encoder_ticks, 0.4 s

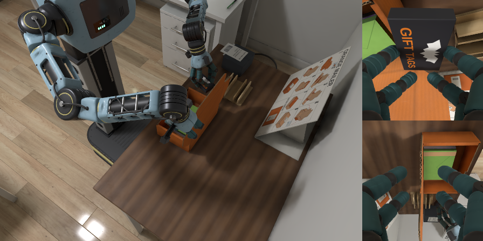R joints 69 23 -45 68 73 -105 -149, 576 -137 1050, -3 31 -95, -100 -8 0, 35, tips 19 -26 131, 19 26 131, -19 26 131, -19 -26 131. L joints 34 50 -52 125 37 -81 -43, 464 158 922, 45 -10 -89, 23 97 0, 49, tips 18 31 131, 19 -34 131, -19 -15 128, -19 14 128. Torso joints 744. Base. Camera 828 -501 1776, -32 43 -84, 79 62 1
2829,2314,1539,2825,2873,856,347,35,19,-26,131,19,26,131,-19,26,131,-19,-26,131,2431,2616,1454,3473,2467,1124,1559,49,18,31,131,19,-34,131,-19,-15,128,-19,14,128,744,0,0,2048

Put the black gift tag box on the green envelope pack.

2828,2315,1539,2827,2873,856,349,35,19,-26,131,19,26,131,-19,26,131,-19,-26,131,2481,2436,1413,3392,2346,956,1755,35,18,23,130,19,-20,129,-19,-19,129,-19,18,129,744,0,0,2048
